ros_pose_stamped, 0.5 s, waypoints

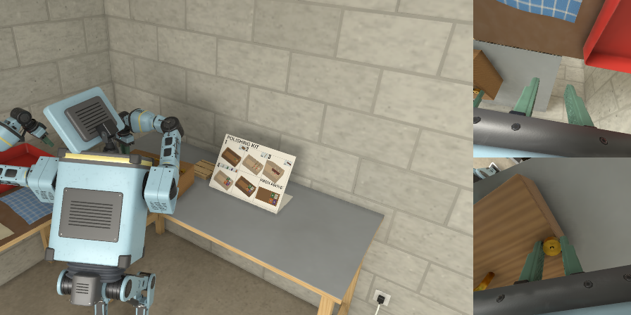R 484 70 134, 1 0 -100, 56 83 1, 25. L 377 432 220, 42 -26 -87, 52 85 0, 39. Base. Camera -1288 -626 1137, 88 4 -48, 8 -100 6
right_pose: {position: {x: 0.4843, y: 0.0702, z: 0.1337}, orientation: {x: 0.295, y: 0.955, z: 0.003, w: 0.002}}
right_gripper: {position: 0.0253}
left_pose: {position: {x: 0.3774, y: 0.4317, z: 0.2198}, orientation: {x: 0.263, y: 0.930, z: -0.069, w: 0.246}}
left_gripper: {position: 0.0392}
base: {forward: 0.0000, left: 0.0000, turn_left: 0.000}

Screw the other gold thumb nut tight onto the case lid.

right_pose: {position: {x: 0.4843, y: 0.0694, z: 0.1339}, orientation: {x: 0.439, y: 0.899, z: 0.002, w: 0.003}}
right_gripper: {position: 0.0002}
left_pose: {position: {x: 0.3772, y: 0.4314, z: 0.2199}, orientation: {x: 0.263, y: 0.930, z: -0.069, w: 0.246}}
base: {forward: 0.0001, left: 0.0000, turn_left: 0.000}
